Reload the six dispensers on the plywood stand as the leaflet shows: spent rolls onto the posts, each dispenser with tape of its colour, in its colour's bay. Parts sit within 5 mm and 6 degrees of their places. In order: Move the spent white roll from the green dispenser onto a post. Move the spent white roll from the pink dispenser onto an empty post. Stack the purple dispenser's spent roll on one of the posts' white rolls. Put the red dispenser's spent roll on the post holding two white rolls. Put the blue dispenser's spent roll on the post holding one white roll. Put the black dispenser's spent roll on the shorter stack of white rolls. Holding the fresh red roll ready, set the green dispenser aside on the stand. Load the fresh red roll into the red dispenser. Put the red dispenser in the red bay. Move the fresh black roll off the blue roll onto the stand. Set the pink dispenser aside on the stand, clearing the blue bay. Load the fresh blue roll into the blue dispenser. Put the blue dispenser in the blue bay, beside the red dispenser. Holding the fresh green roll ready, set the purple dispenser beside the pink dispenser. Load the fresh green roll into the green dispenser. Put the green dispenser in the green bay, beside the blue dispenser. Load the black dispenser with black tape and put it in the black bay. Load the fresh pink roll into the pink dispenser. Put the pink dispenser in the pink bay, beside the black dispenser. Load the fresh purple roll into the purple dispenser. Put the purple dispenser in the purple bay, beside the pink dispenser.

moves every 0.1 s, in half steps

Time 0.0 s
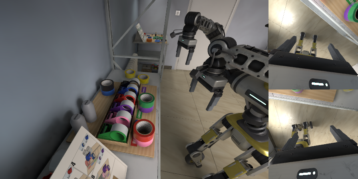C536 R575573425500600500481500598110e630539465 L572585348500600500481500598110e615542291

hold
R500494500 L500494500
R500480500e500482500 L500482500e500482500
R500464500e500464500 L500464500e500464500
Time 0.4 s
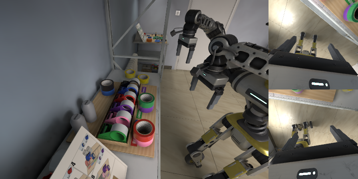C536 R575569425500600500481500598110e630538465 L572581348500600500481500598110e615541291

R500454500e500456498 L500452500e500456502
R500452500e500456498 L500452500e502458502
R500456500e500458498 L500456500e500458500
R500462500e500460500 L500460500e500460500
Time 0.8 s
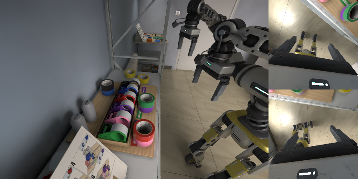C536 R575559425500600500481500598110e631528465 L572571348500600500481500598110e615531291

R500470500e499464504 L500470500e498462498
R500484500e499476506 L500486500e499474496
hold
hold
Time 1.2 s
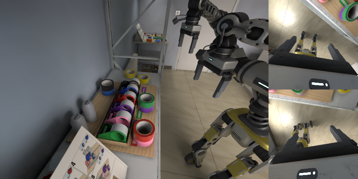C536 R575556425500600500481500598110e630523465 L572568348500600500481500598110e615525291

hold
hold
hold
B500500494
B500500481
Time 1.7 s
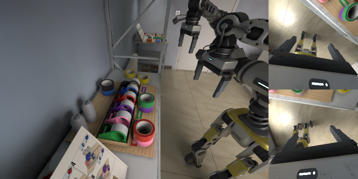C536 R575556425500600500482500598110e631523466 L572568348500600500482500598110e614525291

B500500465
R502500502 L501498504 B500500452
R502500502 B500500441
R502500502 B500500435
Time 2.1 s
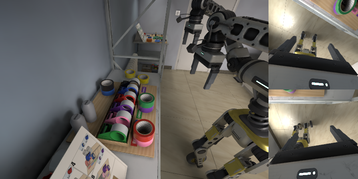C536 R585556439500600500496500600110e646523470 L571568363500600500495500600110e605525300

B500500432
B500500433
B500500437
B500500446
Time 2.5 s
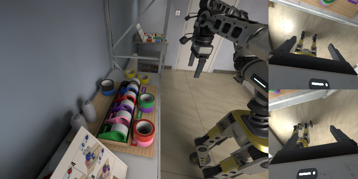C536 R603556455500600500516500599110e669523474 L574568384500600500516500599110e594525315

B500500458
B500500472
B500500487
R497500497 L498502498 B506500497
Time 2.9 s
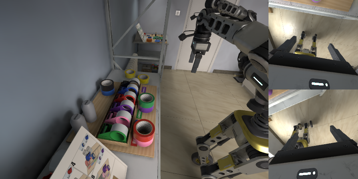C536 R612556461500600500525500597110e680523473 L576568393500600500525500597110e590525323

B517500501
B531500500
B543500498
B552500498
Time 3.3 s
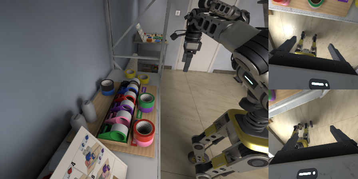C536 R600556464500600500525500597110e668523476 L564568396500600500525500597110e578525326

B557500498
B559500498
B557500498
B551500498
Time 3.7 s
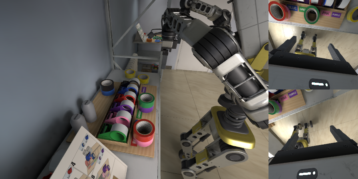C536 R575556471500600500526500597110e643523483 L539568403500600500526500597110e552525333

B542500498
B531500499
B518500499
B505500501
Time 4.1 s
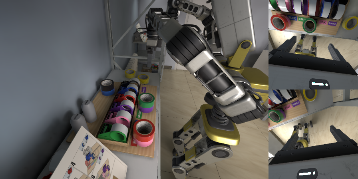C536 R561556475500600500526500596110e629523487 L525568407501600500526500596110e538525337

B499500508
B499500519
L498500498 B500500531
B500500541
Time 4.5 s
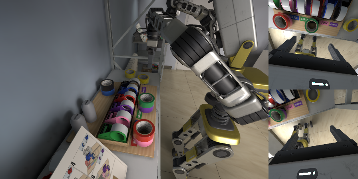C536 R557556472500600500521500598110e624523487 L524568402500600500521500598110e541525332

B501500550
R500498498 B501500558
B500500565
L498500498 B500500570
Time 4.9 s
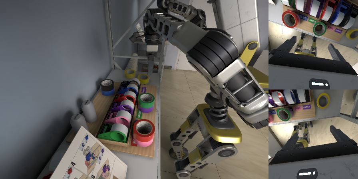C536 R540556459500600500504500600110e604522485 L521568384500600500504500600110e549525319

B500499574
B500499576
B500500576
B500500575
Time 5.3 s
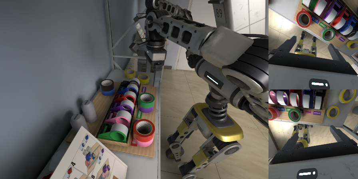C536 R523556438500600500480500598110e579522478 L521568360500600500480500598110e564525304

R500500498 B500500572
B500500567
B500500561
B500500554
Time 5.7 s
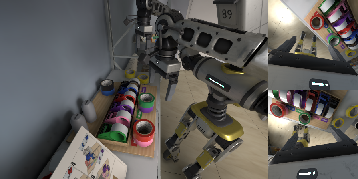C536 R512556415500600500460500592110e558522467 L527568340500600500460500592110e581525293

B500500545
R500500502 L500500502 B500500535
B500500524
B500500513
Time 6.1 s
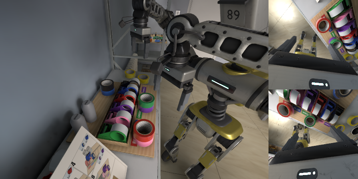C536 R508556403500600500450500587110e548522459 L531568329500600500450500587110e590525289

R501500504 L500500502
hold
hold
hold
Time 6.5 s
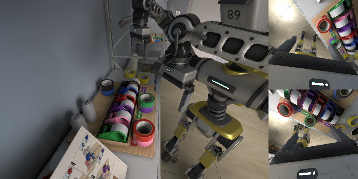C536 R508556403500600500449500586110e547523459 L532568329500600500449500586110e591525289

R500500498
hold
hold
hold
R500500500498502500500
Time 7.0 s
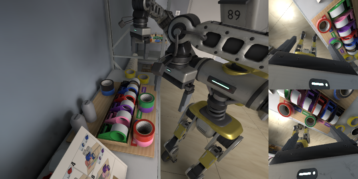C536 R508556403500600500449500586110e547523459 L532568329500600500449500586110e591525289

R500500498494504499500
R501502496490508498500
R501502496484512496500e509508514
R502500492477516495500
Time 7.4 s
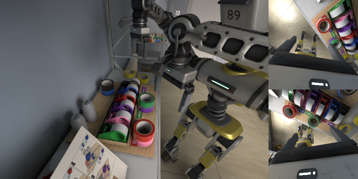C536 R508556402501600492455508589110e548524461 L532568329500600500449500586110e591526289

R503498488471522491500e512516527
R503496486466526488500e514518530
R502492482458530484500e513528534
R501486478453532481500e512534536
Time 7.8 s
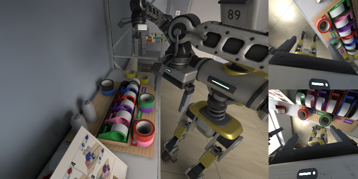C536 R509555398506592461478540589110e551529468 L532568329500600500449500586110e591525289

R497478475450536476500e512540538
R496470474445538469500e508546537
R492462474441538462500e506552536
R488452473436538455500e503556533
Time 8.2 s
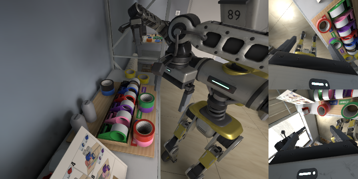C536 R507547392509564423517575564110e553539476 L532568329500600500449500586110e591525289

R483442476434536448500e499562531
R478434481434532440500e492568525
R471428485431526431500e486568517
R463428490431520423500e479568510
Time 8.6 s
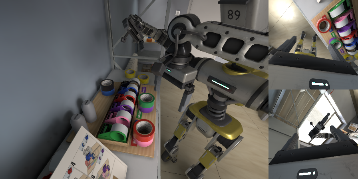C536 R503534388508519402560578520110e551553482 L532568329500600500449500586110e591525289

R454430494435514416500e471568502
R448436496436504410500e466564494
R441448491439496404500e462556487
R436460482446488402500
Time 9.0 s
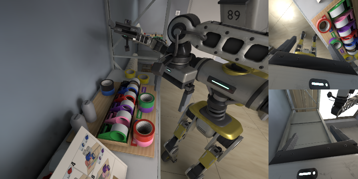C536 R490519386496463407599511491110e544567481 L532568329500600500449500586110e591526289

R435474469451480399500e450544468 Le500500498
R439490451460474397500e447534463
R444500428465468392500e443524454
R457518408474466396500e445510451 Le500498498
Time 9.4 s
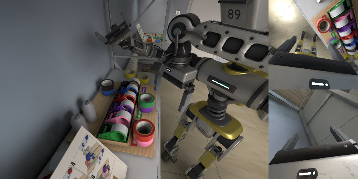C536 R477518374477448418577438518110e532575472 L532568329500600500449500586110e590525289

R472530397484464400500e448498449
R485546386494466400500
R487568382505472397500
R487592395513480394500
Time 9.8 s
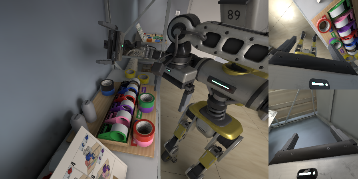C536 R473530348463470412504405530110e521573460 L532568329500600500449500586110e590526289

R488610417519490398500e476470460
R493620441523500405500e481472465
R501620459528506414500e485472468
R510616472530508421500e488472473
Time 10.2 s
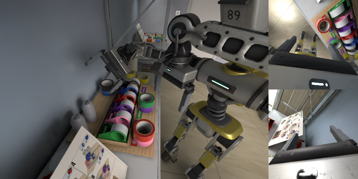C536 R473556336458516411439422515110e517567452 L532568329500600500449500586110e590526289

R518608484530512429500e490472473
R526600496531514437500e491476475
R530588505529516445500e494478480
R530578511527516451500e495478478
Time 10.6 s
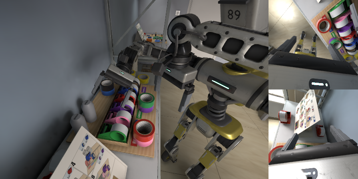C536 R478578335465554423411456510110e515562447 L532568329500600500449500586110e590526289

R529564517528516459500e496482483
R527552518524514466500e497482485
R523542517521512472500e499482487
R519532517517510479500e500486492
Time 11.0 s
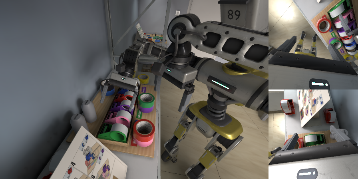C536 R484589339473573438404477514110e514558444 L532568329500600500449500586110e590526289

R515524514514508485500e499490494
R510516510510506490500
R505508505505502495500
hold
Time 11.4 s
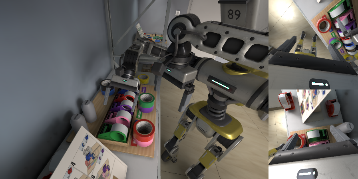C536 R486592341477579443403483516110e514556442 L532568329500600500449500586110e590525289

hold
R500518500500500500485
R500540500
R500564500
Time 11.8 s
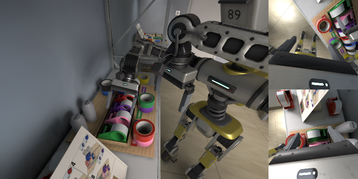C536 R486598341477579443403483516095e514558443 L532568329500600500449500586110e590525289

R498580500
R500588500e496524499
R500586498
R495578497
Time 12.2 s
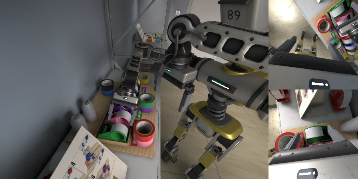C536 R486617341477579443403483516095e513564442 L532568329500600500449500586110e591526289

R488574497
R486566497
R489556495
R492544498
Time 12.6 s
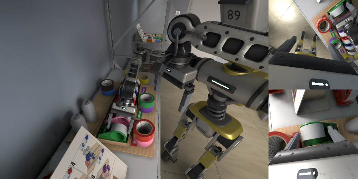C536 R483629340477579443403483516095e511570440 L532568329500600500449500586110e591526289

R496534499
R498518500
hold
hold
R500500502500500500475
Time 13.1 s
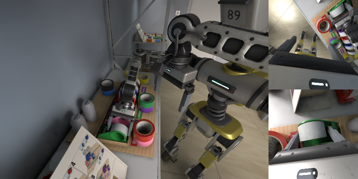C536 R483634340477579443403483516095e511572439 L532568329500600500449500586110e591526289

hold
R500500500
hold
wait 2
R503500515
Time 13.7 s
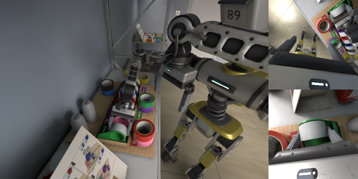C536 R483634340477579443403483516085e511572439 L532568329500600500449500586110e591526289

R506500530
R504500536e513492534
R505498532
R503496521
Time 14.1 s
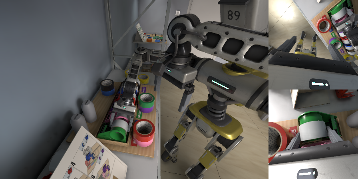C536 R484634347477579443403483516085e513572445 L532568329500600500449500586110e591526289

R502490511
R501478504
R499464504
R497442503502500502500
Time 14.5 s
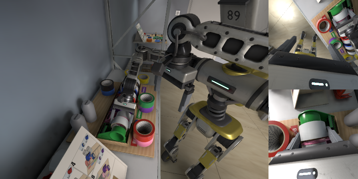C536 R484629348477579443403483516085e515570448 L532568329500600500449500586110e591526289

R495424503503498503500
R481420502511490507500
R465424500520482513500
R459432499525480516500e491456465
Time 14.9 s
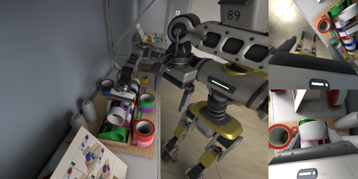C536 R480612349476582448403476507085e514564446 L532568329500600500449500586110e591526289

R457438499525480518500
R461450499525480518500
R465462500525480518500
R467472501525480518500
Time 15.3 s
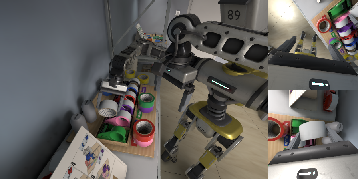C536 R472602349473587459407465488085e513556438 L532568329500600500449500586110e591526289

R471480502525480518500
R473484502525480518500
R473486502525480518500
R475490503525480518500
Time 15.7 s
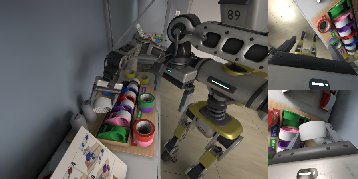C536 R465597349466590472417457464085e512553431 L532568329500600500449500586110e590526289

R475494501525478518500
R477494501525478518500
R477496501525480518500e501484476
R477498501525480518500e503484478
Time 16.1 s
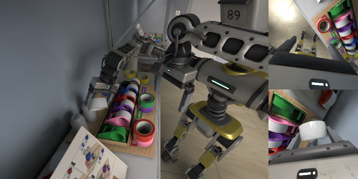C536 R460596350457589483431456443085e512550425 L532568329500600500449500586110e590526289

R479496501525480518500
R479498501525480518500
R477500501525480518500
R475502501525478518500
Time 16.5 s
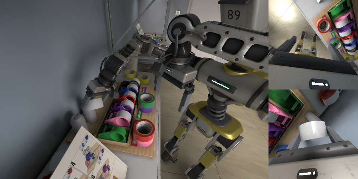C536 R455595350447585493447461425085e512548420 L532568329500600500449500586110e590526289

R473504500525478518500
R472504498523480517500
R472506498523480517500
R469508499525480516500
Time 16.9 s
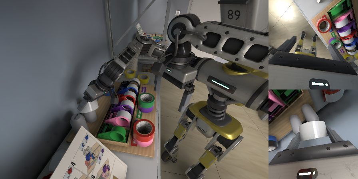C536 R448597350437578499466470411085e512549417 L532568329500600500449500586110e591526289

R467510499525480518500
R464514498525478518500e500502482
R460518497525478518500
R454522496525480518500
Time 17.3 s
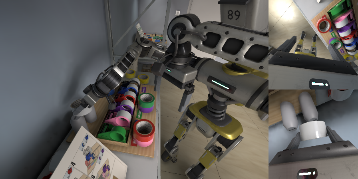C536 R440600349427569502484486402085e511550412 L532568329500600500449500586110e591526289

R452530495523480515500
R458528497518484512500
R468522497512490511500
R482512498507494506500
